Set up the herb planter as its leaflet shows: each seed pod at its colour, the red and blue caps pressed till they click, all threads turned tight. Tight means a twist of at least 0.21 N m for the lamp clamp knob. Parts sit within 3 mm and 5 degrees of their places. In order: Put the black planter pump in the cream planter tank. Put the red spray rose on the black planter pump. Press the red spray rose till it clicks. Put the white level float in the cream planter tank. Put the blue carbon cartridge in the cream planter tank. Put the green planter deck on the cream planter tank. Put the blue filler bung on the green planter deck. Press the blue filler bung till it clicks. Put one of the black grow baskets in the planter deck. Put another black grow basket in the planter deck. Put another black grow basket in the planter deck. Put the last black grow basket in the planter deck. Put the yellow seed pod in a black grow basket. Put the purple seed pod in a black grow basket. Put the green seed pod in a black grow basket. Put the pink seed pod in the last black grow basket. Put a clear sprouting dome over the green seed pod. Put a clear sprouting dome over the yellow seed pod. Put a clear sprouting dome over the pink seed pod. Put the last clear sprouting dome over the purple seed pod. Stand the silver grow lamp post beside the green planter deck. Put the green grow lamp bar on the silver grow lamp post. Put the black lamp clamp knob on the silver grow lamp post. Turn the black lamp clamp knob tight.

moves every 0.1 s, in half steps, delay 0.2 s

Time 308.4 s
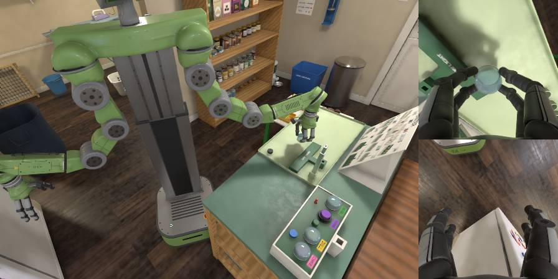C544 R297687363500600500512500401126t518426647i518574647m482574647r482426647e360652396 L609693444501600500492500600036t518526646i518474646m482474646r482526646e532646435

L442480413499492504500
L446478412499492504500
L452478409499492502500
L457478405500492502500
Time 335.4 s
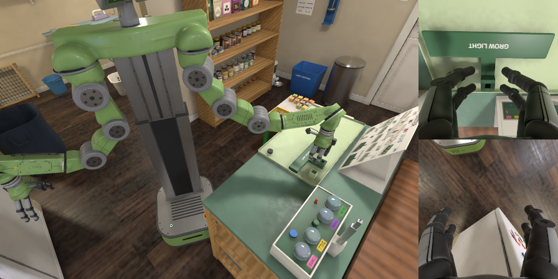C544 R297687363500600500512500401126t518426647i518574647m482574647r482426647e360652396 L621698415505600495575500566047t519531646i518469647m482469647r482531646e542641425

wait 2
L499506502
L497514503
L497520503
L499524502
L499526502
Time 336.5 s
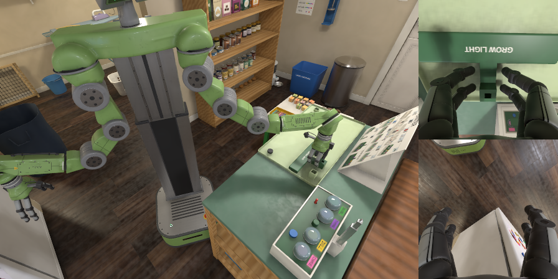C544 R297687363500600500512500401126t518426647i518574647m482574647r482426647e360652396 L621706416504600495575500566047t519531646i518468647m482469647r482531646e541643426

hold
hold
hold
hold
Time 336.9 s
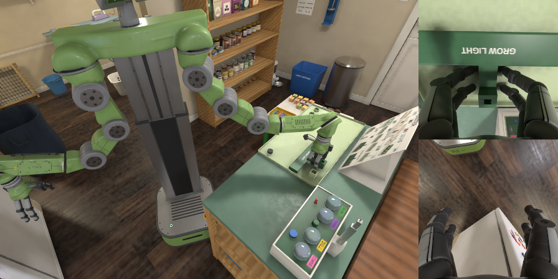C544 R297687363500600500512500401126t518426647i518574647m482574647r482426647e360652396 L621708416505600495575500566047t519531646i518468647m482469647r482531646e542643426

hold
Lt500497500i500503500m500503500r500497500
Lt500492500i500509500m500508500r500492500
Lt500488500i500512500m500512500r500488500
Lt500489500i500512500m500512500r500489500
Lt500491497i500513496m500513496r500487496
Lt500480491i500530486m500529486r500471487
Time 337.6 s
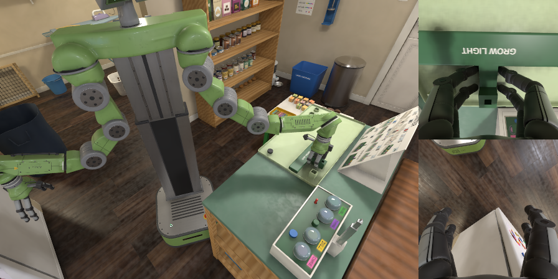C544 R297687363500600500512500401126t518426647i518574647m482574647r482426647e360652396 L621708416505600495575500566029t519522647i518477647m482477647r482522647e542643426

Lt500469483i500544473m500544473r500457474
Lt500467481i500545471m500545471r500455471
Lt500468482m500544472r500456472
hold
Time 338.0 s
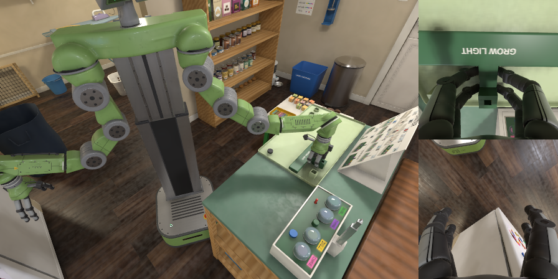C544 R297687363500600500512500401126t518426647i518574647m482574647r482426647e360652396 L621708416505600495575500566025t519520645i518479646m482479646r482520645e541643426

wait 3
L498496499
hold
L498498500
hold
hold
L498474499
L496450491
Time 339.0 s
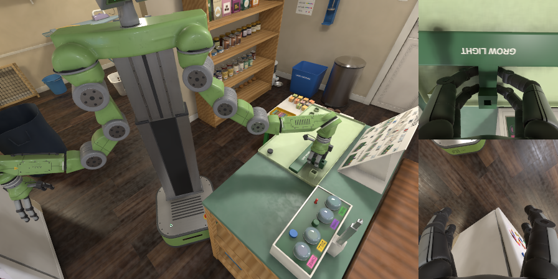C544 R297687363500600500512500401126t518426647i518574647m482574647r482426647e360652396 L621708415505600495575500566025t519520645i518479646m482479646r482520645e541643425

L491432469
L481426445
L477426427
L472432416500498502500
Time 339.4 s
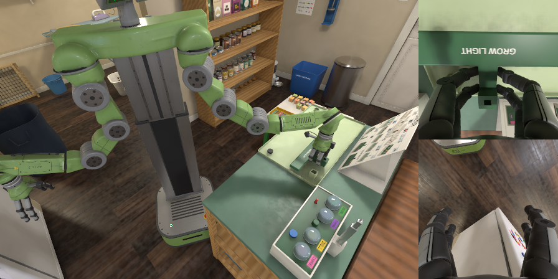C544 R297687363500600500512500401126t518426647i518574647m482574647r482426647e360652396 L620698411505600495575499566025t519520645i518479646m482479646r482520645e540642423

L471438410
L472440408
L472440408
L471440410
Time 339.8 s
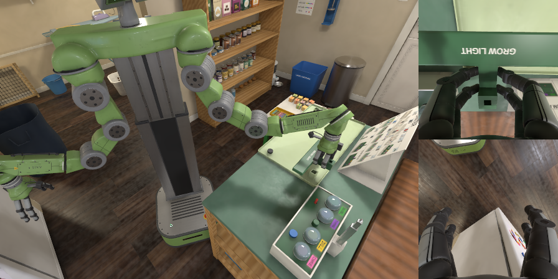C544 R297687362500600500512500401126t518426647i518574647m482574647r482426647e360652396 L614684392505600495574499567025t519520645i518479646m482479646r482520645e539640414

L471440410
L471440410
L471440410
L471440410
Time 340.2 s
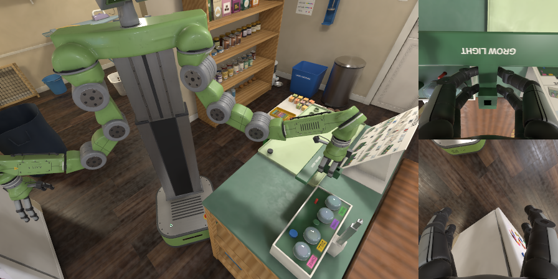C544 R297687362500600500512500401126t518426647i518574647m482574647r482426647e360652396 L607670370505600495574499567025t519520645i518479646m482479646r482520645e539633404

L473440410
L471440410
L471440410e498442447
L471440412
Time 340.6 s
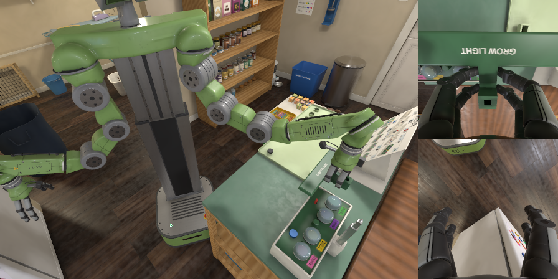C544 R297687362500600500512500401126t518426647i518574647m482574647r482426647e360652396 L601657349505600496574499567025t519520645i518479646m482479646r482520645e539624392

L471440412
L471442412498498500500
L472446416
L474456424
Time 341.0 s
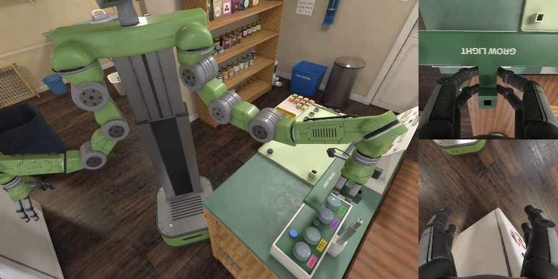C544 R297687362500600500512500401126t518426647i518574647m482574647r482426647e360652396 L596646332505600496574500567025t519520645i518479646m482479646r482520645e539610380

L482484451
L491510478
L497516495
L500504502
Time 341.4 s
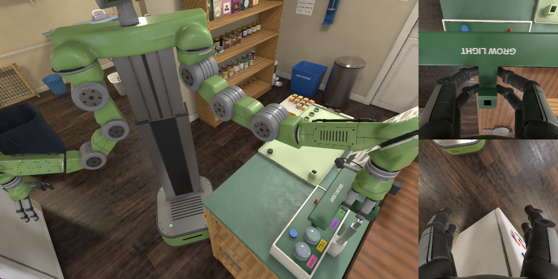C544 R297687362500600500512500401126t518426647i518574647m482574647r482426647e360652396 L591641318504600496574500568025t519520645i518479646m482479646r482520645e538604373

hold
hold
hold
hold
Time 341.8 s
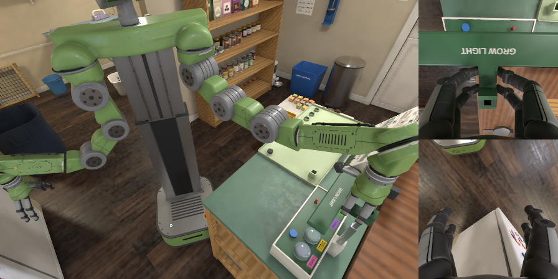C544 R297687362500600500512500401126t518426647i518574647m482574647r482426647e360652396 L592642317505600495574500568025t519520645i518479646m482479646r482520645e538604373

hold
hold
hold
L499498504
Le497494503
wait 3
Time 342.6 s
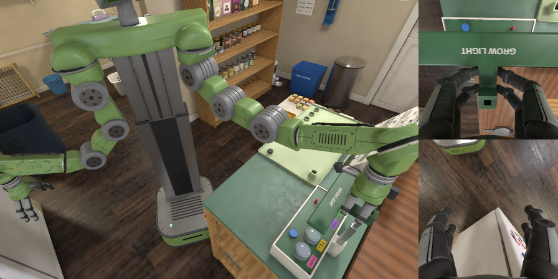C544 R297687362500600500512500401126t518426647i518574647m482574647r482426647e360652396 L592642318505600495574500568025t519520645i518479646m482479646r482520645e538604374

L499506504
L499516504
L499522504
L499520502
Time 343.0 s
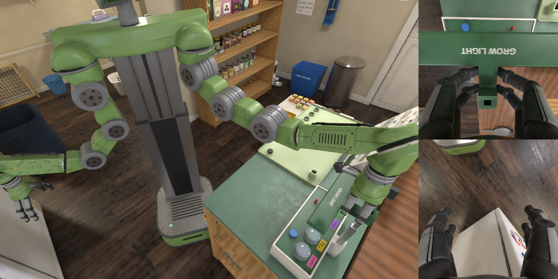C544 R297687362500600500512500401126t518426647i518574647m482574647r482426647e360652396 L592643318505600495574500568025t519520645i518479646m482479646r482520645e538605374

L499510502
hold
hold
hold
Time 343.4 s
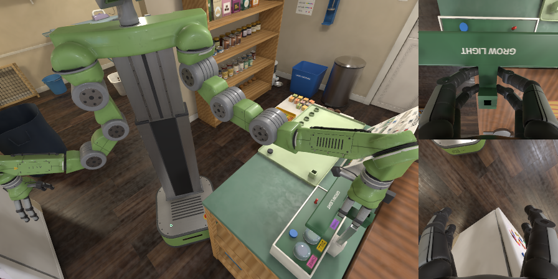C544 R297687362500600500512500401126t518426647i518574647m482574647r482426647e360652396 L592647318505600495574500568025t519520645i518479646m482479646r482520645e538607374

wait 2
L499500502
L499508502
L499516502
L499512502
hold
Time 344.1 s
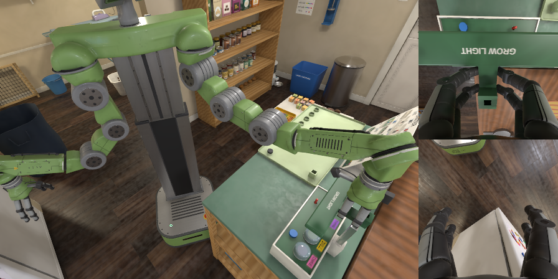C544 R297687362500600500512500401126t518426647i518574647m482574647r482426647e360652396 L592649318505600495574500568025t519520645i518479646m482479646r482520645e537608374

hold
hold
L499510502
L499524502i500545471r500457474
L497528503
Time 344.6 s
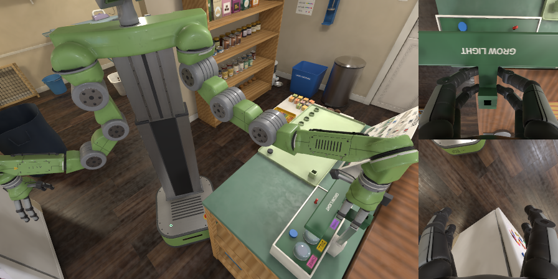C544 R297687362500600500512500401126t518426647i518574647m482574647r482426647e360652396 L592651318505600495574500568025t519520645i518479646m482479646r482520645e537609374

L499522502
L499516502
L499512502
hold
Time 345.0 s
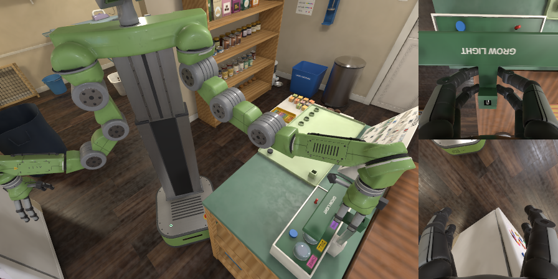C544 R297687362500600500512500401126t518426647i518574647m482574647r482426647e360652396 L592656318505600495574500568025t519520645i518479646m482479646r482520645e537612375

L499500502
hold
hold
Lt500483493i500526489m500525489r500476490
